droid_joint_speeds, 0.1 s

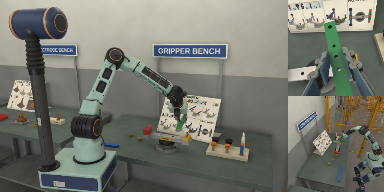R joints 9 39 -56 109 92 55 73, 507 -386 1053, 66 -9 -74, -14 -99 0, 27. Torso joints 403. Base. Camera -952 -464 1581, 95 20 -25, 20 -98 -3

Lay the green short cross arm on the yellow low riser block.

[0.19, 0.14, 0.05, 0.02, 0.26, -0.14, -0.04, 0.88, 0.000, 0.000, 0.000, 0.00]
